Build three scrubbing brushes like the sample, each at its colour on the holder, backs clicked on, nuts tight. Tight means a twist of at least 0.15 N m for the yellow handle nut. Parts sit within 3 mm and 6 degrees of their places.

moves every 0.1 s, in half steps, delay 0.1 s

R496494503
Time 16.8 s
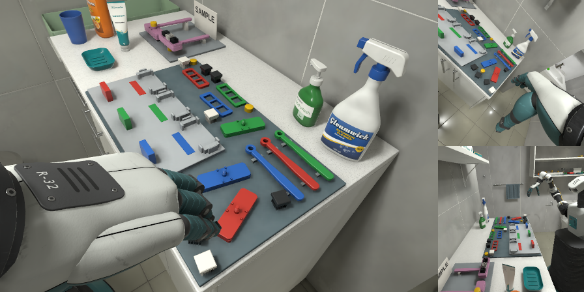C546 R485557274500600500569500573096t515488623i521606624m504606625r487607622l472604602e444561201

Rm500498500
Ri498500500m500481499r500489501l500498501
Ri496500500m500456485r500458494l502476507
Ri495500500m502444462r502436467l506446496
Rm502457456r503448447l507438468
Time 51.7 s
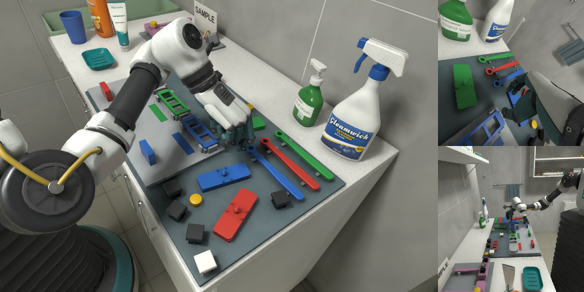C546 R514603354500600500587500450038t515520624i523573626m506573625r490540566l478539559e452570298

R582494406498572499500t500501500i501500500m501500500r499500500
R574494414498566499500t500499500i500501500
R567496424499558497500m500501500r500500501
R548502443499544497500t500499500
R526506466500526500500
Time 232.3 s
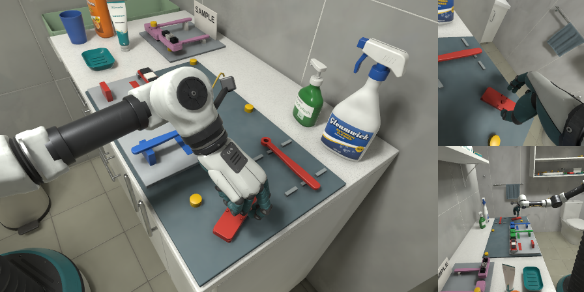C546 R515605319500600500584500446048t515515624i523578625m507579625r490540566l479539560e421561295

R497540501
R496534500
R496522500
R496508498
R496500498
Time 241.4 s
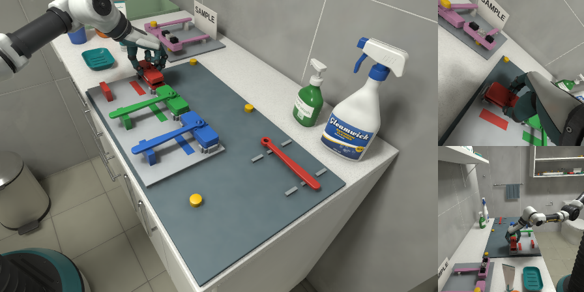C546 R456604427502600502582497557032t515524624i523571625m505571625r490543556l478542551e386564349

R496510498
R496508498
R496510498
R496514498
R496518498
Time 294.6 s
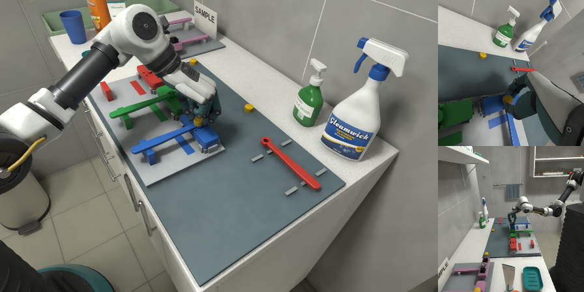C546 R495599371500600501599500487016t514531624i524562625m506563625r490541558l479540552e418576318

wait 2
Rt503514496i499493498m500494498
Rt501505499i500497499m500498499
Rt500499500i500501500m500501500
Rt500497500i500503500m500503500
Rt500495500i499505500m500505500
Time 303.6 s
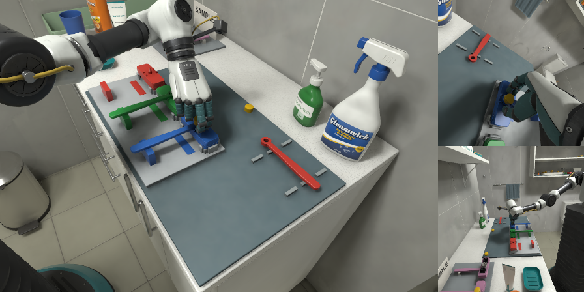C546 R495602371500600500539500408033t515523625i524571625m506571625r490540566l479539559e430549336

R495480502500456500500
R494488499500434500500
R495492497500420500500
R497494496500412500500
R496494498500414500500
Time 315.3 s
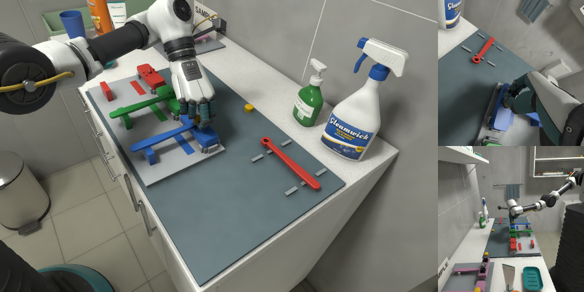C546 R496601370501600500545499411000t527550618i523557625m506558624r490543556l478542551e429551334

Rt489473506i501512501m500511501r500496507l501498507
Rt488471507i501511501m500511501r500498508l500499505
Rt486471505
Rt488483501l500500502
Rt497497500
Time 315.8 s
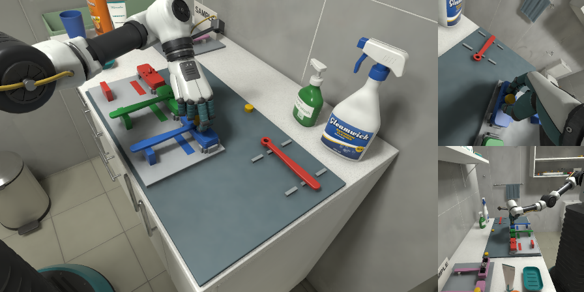C546 R495602371500600500545500411032t516523625i524570626m506570625r490540565l478540557e428552335

Rt501504500r500500501
Rt503506500l501500501
hold
hold
hold
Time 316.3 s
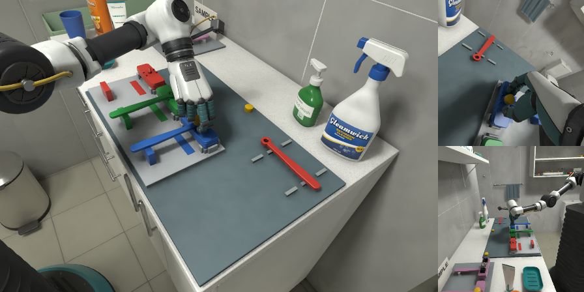C546 R495602371500600500545500411034t514522625i524571626m506571625r490540566l479539559e429552335

R496494500
hold
hold
R496496498500498500500
R496488498500488500500
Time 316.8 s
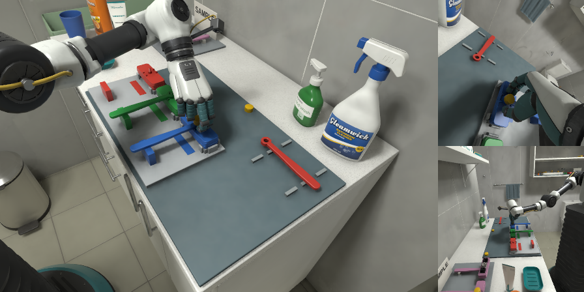C546 R495602371500600500546500411034t515522625i524571626m506571625r490540566l479539559e429551335

R496480498500474500500
R495482497500450500500
R495490497500430500500
R495496497501418498500
R498494499501420498500
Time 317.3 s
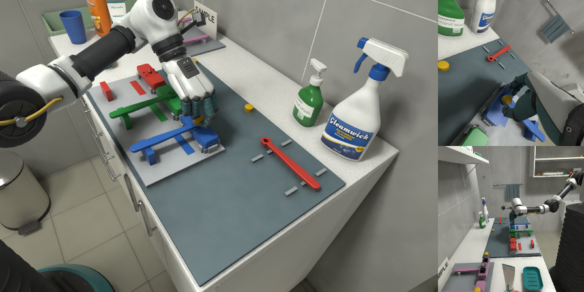C546 R495599371500600500577500436034t515522625i524571626m506571625r490540566l479539559e423563329

R498494499500438500500
R498496499498458499500
R496498498498478499500
hold
R497496501
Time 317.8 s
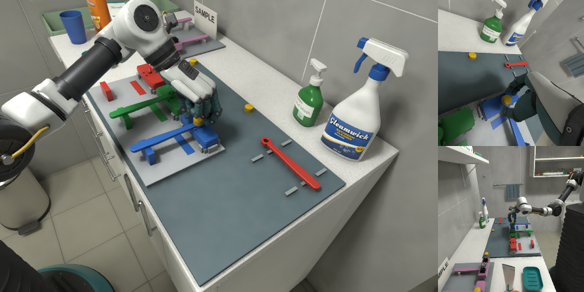C546 R495599371500600499596500473034t515522625i524571626m506571625r490540566l479539559e418573321

hold
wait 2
R497502501502502501500t500511500i500494500m500489500
R497506501
R497506501t500506500i500493500m500495500
Rm500498499
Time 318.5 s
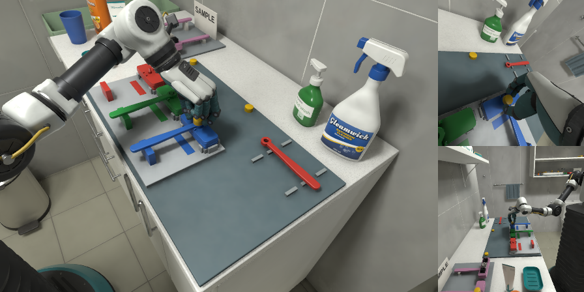C546 R495600371500600500596500472021t515529625i524567626m506564626r490540566l479539559e418573321

Rt501512496i499494498m500494497r500500498
Rt503523492i498490496m500488495r500500497l500500498
Rt503530488i497486495m499485494
Rt502521493i498491497m499488496r500500497l501500497
R498496499t501519493m500489496r500500497
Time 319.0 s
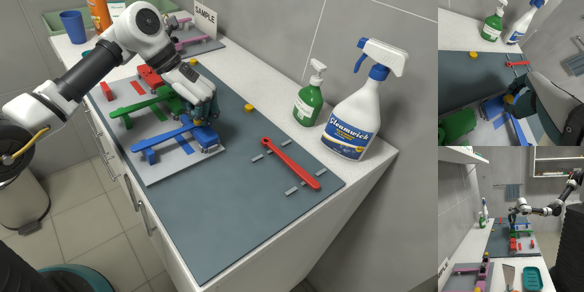C546 R495601371500600500596500472016t515532624i524562625m506563625r490540564l479540558e418574321

R496500498l501501498
R496502498r500500497l500500498
R498502499500502500500
R498502499500518500500t502522492i499491497m499489495r500500497l500500498
R497502501500536500500t502525490i498490497m499488495r500501497l500501498
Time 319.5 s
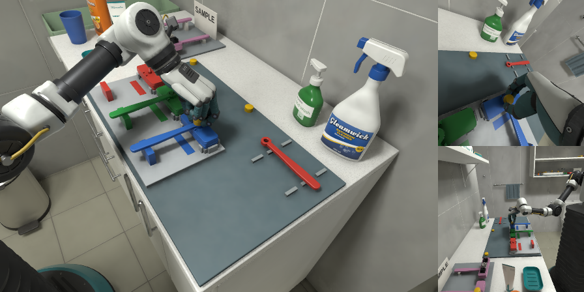C546 R495601371500600500596500471016t515531624i523562625m506563625r490540560l479540554e418574321

R496502500500546500500t503528488i498489496m499486494l500501498
R496502498500550500500t505528489l500501498
R495502496500552500500t507527489r500501499
R494502495499550502500t509527489m500484493l500501499
R494502495499532502500
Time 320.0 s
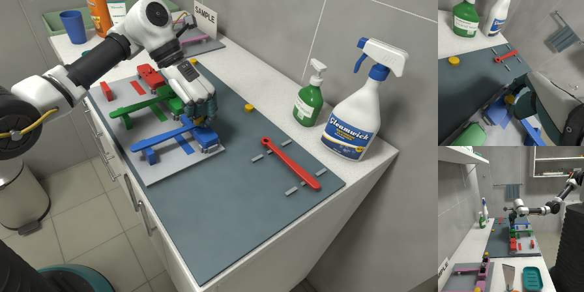C546 R495601372501600501579499438014t509533623i524560624m506564625r490541557l478541551e422566327

Rt512527489r499501499
hold
Rt514527489r499502499
hold
hold
R495500497500520500500t515527489
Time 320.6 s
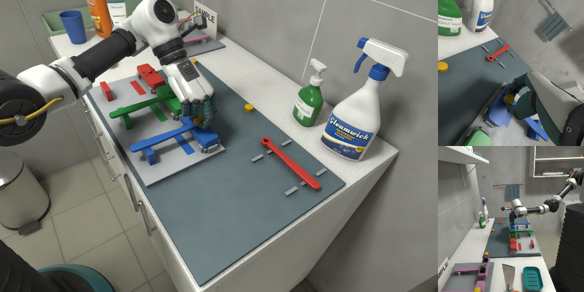C546 R495601371501600500570500428014t509533623i524561624m507564625r490543556l478542551e424563329

R495502497500540500500
R496502498499550502500
R496502498499550502500t516527489i497489496
R496500498500534500500
R496500498
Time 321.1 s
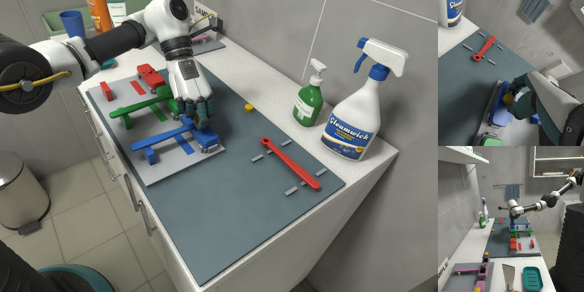C546 R495601371501600500543500410014t509533623i525562625m507563625r490543556l478542551e428552335

Rt518526489i497487496
hold
hold
Rt504515495i498494498m499492497
Rt494501499i500501500m500500501
Rt494498499i500503500m500502500
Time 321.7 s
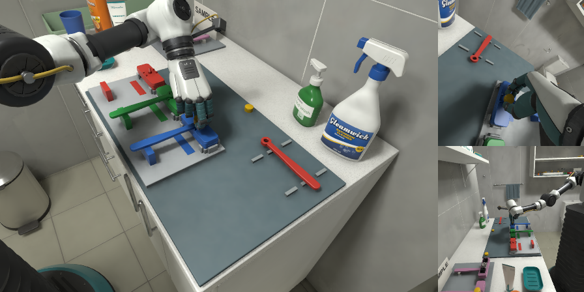C546 R495601371501600500541500409015t517532624i524561625m506563625r490543556l478542551e429549336

Rt495497500i500505500m501504500
Rt498492500i500509500m501508499r500499502l500499501
Rt501491501i499509500m500508500r501497503l501497503
Rt503494500i499504500m500504500r500499505l500499504
Rt503498500r500499503l500499503
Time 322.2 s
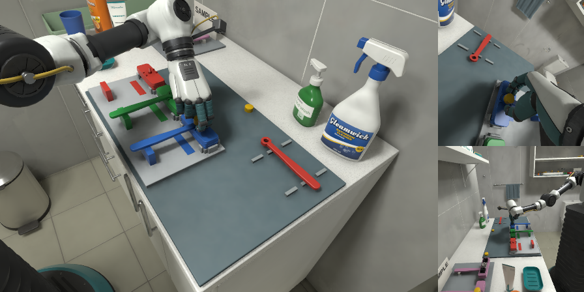C546 R495602371501600500540500408031t512525624i524570625m507571625r490542557l478541552e429549336

Rt502500500m500499500r500501505l500501504
Rr500499505l501499504
Rr500499505l501499504
hold
hold
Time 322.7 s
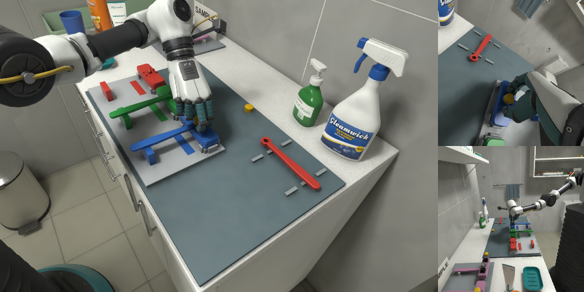C546 R495602371501600500540500408034t515522624i524571625m507571625r490540565l479539558e429549336

hold
R498490499500494500500
R497482501500480500500
R497480501502460501500
R496488500500438500500
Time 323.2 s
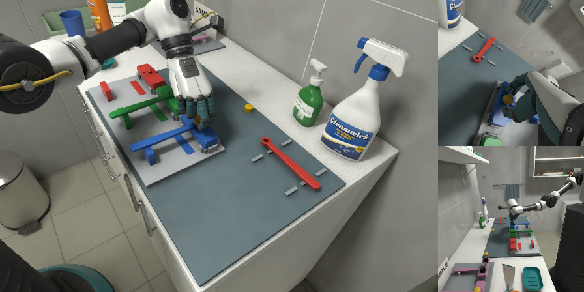C546 R495600372500600500549500413034t515522624i524571625m507571625r490540566l479539559e428552335

R496494498500422500500
R496496498500412500500
R497494496501420498500
R496494498501442498500
R498496499498466499500
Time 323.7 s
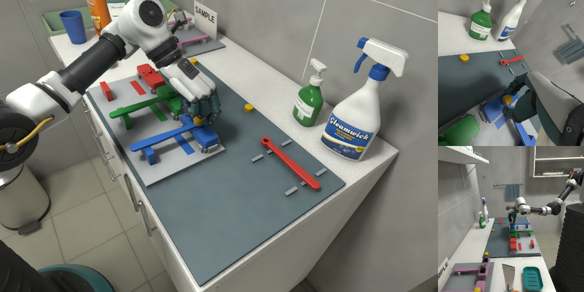C546 R495599371500600501592500462034t515522624i524571625m507571625r490540566l479539559e420570324

R497496501500484500500
hold
hold
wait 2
R498490499
R498482499
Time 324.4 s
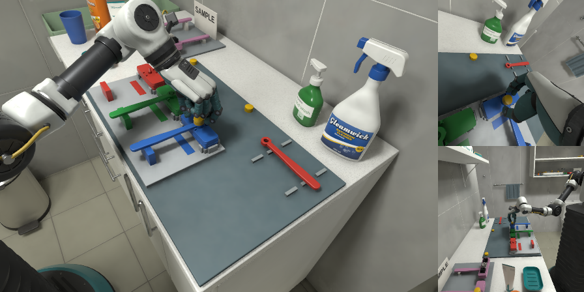C546 R495599371500600501596500472034t515522624i524571625m507571625r490540566l479539559e418573321

R498476499
R496478498
hold
hold
R497496501
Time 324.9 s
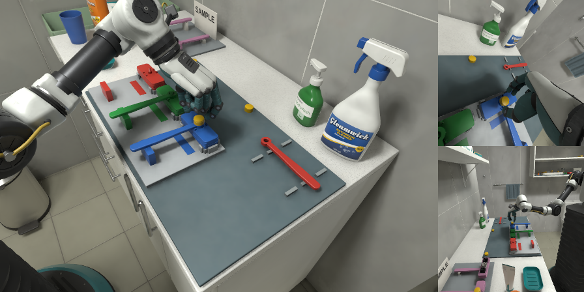C546 R495595371500600501596500472034t515522624i524571625m507571625r490540566l479539559e419573322

hold
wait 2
R495488497500492500500t500504500i500497500m500496500
R493482496500482500500
R488486492500466500500t501500500i500501500m499500500
R483494489500450500500t501507499i500498500m500497499r500500499
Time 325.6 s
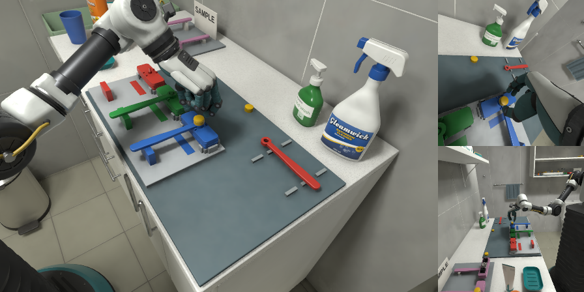C546 R494593371500600501597501478029t515525624i524569625m507568625r490540566l479539559e419573321

R479496488500436500500t500501500m500499500r500500501
R478496487501430498500t501509498i499496499m500495498r500500499l500500499
R478496487501428498500t501518495i499491498m499490497r500500497l501500498
R478496487500426500500t500503500i500499500m500499500r500500499l501500500
R478496487500426500500t500507499i500497500m500497500r500500498l500501499
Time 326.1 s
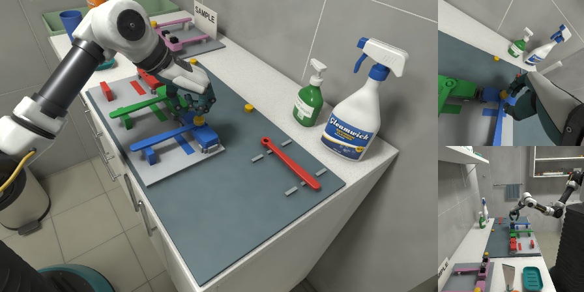C546 R490593368500600501595500532015t516534622i523565624m506563623r490540565l479539558e416582310

R478496487500426500500t499487504i501505502m501507503r500500502l500500502
R478496487500428500500
R478496487500428500500t499490502m500505501
R478498485500428500500
R477498484500426500500
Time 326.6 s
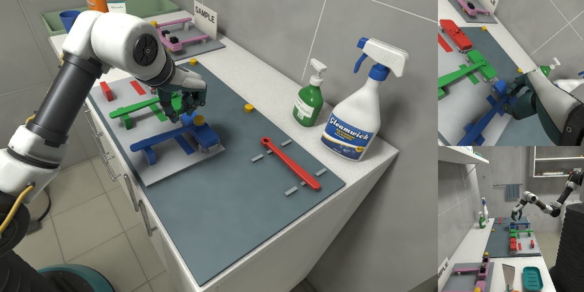C546 R485593365500600500556500583024t515528625i524567626m507567625r490540566l479539560e424585296

R478496487502426501500t500499500
R478496487501426503500
R478498485499428502500
R478500485499428502500
R481504488500432500500
